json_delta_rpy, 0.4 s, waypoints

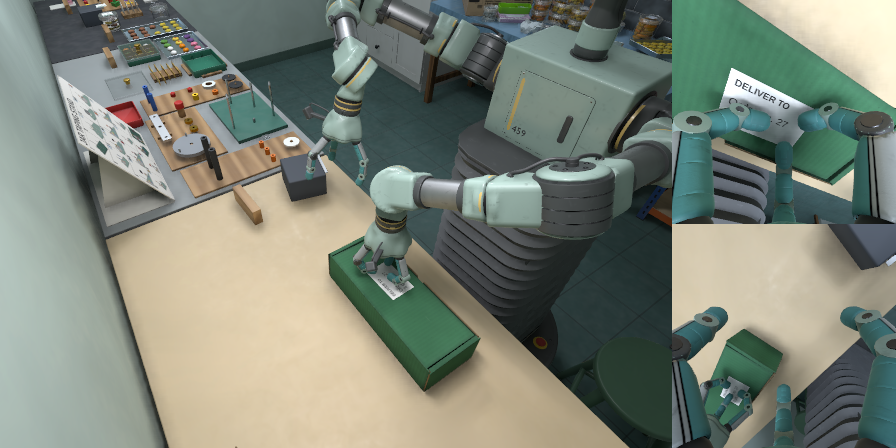R 458 -274 199, 24 -1 -97, -97 3 -24, 119, tips 0 -68 147, 59 34 146, -59 34 147. L 499 -28 91, 3 0 -100, 85 -53 2, 30, tips 0 23 133, 20 -11 133, -20 -11 133. Base. Camera 891 365 805, -39 -58 -72, -82 58 -2

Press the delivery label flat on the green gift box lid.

{"right": {"position": {"x": -1.1, "y": -0.1, "z": 0.6}, "rotation": {"roll": 0.0, "pitch": -0.1, "yaw": 0.0}, "thumb": {"thumb_x": 0.0, "thumb_y": -0.2, "thumb_z": 0.0}, "index": {"index_x": -0.3, "index_y": -0.5, "index_z": 0.5}, "middle": {"middle_x": -0.4, "middle_y": 0.1, "middle_z": -0.1}}, "left": {"position": {"x": -2.3, "y": -28.4, "z": -11.6}, "thumb": {"thumb_x": 0.0, "thumb_y": -0.6, "thumb_z": -0.2}, "index": {"index_x": -0.7, "index_y": -0.2, "index_z": -0.4}, "middle": {"middle_x": 0.1, "middle_y": -0.1, "middle_z": 0.1}}}
